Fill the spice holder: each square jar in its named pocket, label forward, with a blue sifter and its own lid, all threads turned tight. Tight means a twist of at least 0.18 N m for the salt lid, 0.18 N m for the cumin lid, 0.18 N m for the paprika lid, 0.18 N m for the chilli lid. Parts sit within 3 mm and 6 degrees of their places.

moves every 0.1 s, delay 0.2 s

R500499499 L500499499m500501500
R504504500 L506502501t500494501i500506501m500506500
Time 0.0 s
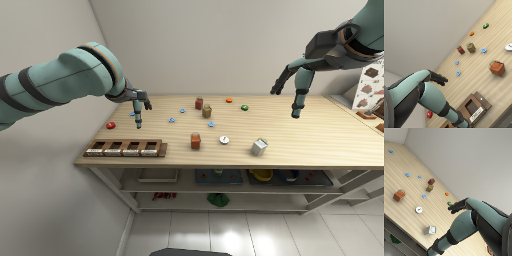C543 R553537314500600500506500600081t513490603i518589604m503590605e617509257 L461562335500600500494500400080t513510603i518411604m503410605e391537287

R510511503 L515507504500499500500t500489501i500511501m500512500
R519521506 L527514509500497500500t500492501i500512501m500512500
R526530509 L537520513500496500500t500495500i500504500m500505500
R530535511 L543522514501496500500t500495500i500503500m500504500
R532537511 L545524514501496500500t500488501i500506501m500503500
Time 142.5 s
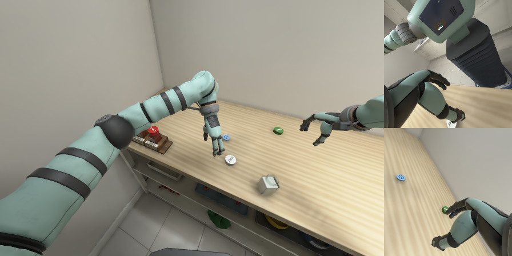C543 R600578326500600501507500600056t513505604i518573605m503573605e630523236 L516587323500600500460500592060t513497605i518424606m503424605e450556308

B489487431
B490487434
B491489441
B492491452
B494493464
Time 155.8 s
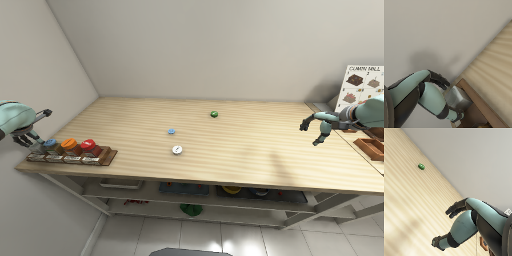C543 R601578327500600500507500600056t513505604i518573605m503573605e630522236 L333599338500600500600500492057t513496605i517426606m503426606e373554262

L531464507500507500500t500496500m500501500
L547482511500510500500t500485499i500508500m500505499
L554496513500511500500t500499500i501500500m500501500
L556503513500511499500t500488499i500508499m500506499
L556506513499512499500t500505500i500498500m500499500
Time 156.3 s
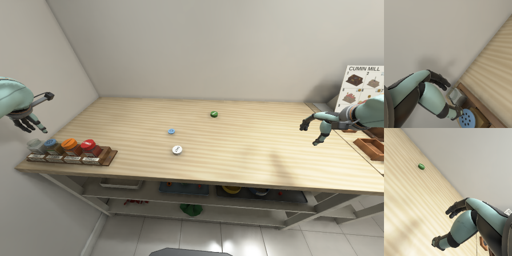C543 R601578327500600500507500600056t513505604i518573605m503573605e630522236 L352585343499600501598501478044t513487604i518431606m503429605e373549263

L556507513499512499500m500499500
L557507514500512499500
L557507514500512499500t500504500
L556507513500512499500
L556506513500512499500
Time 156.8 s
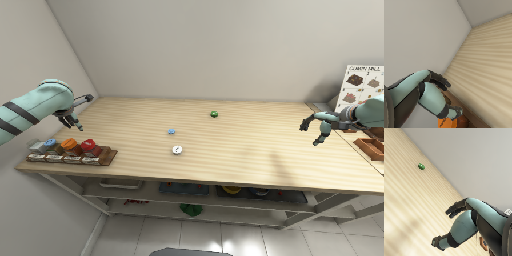C543 R601578327500600500507500600056t513505604i518573605m503573605e630522236 L383589352499600500590501456050t513491604i518429606m503429605e378555271

L555506513500512500500
L555505513500512500500
L556505513500512499500
L555506513501512499500
L555506513501512499500
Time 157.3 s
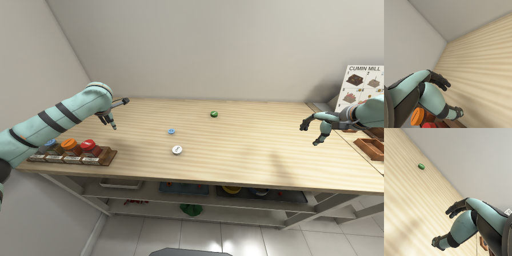C543 R601578327500600500507500600056t513505604i518573605m503573605e630522236 L414593360499600500578500437051t513492604i518429606m503429605e389561285

L555506513500511499500
L555506513500511500500
L555506513501512500500
L555506513501512499500
L554506513501512499500
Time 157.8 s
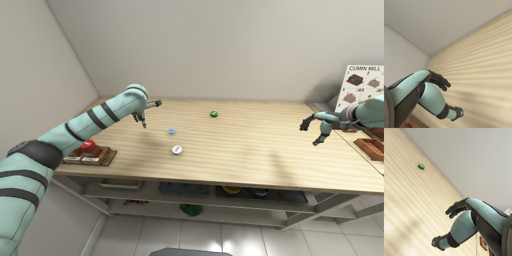C543 R601578327500600500507500600056t513505604i518573605m503573605e630522236 L446597368499600500561500421051t513492604i518429606m503429605e407566297

L552507512501512500500
L546510510500510500500
L529514506501506499500
L511516502501503499500
L501512500
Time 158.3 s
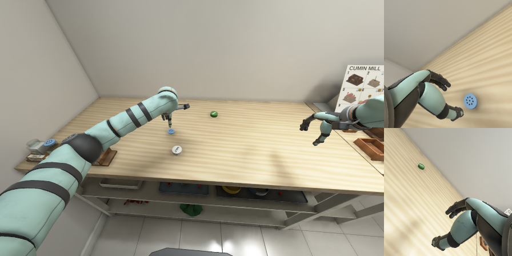C543 R600578327500600500507500600056t513505604i518573605m503573605e629522236 L471603374499600500546500411051t513492604i518429606m503429605e426569304

L498505500
hold
hold
hold
hold
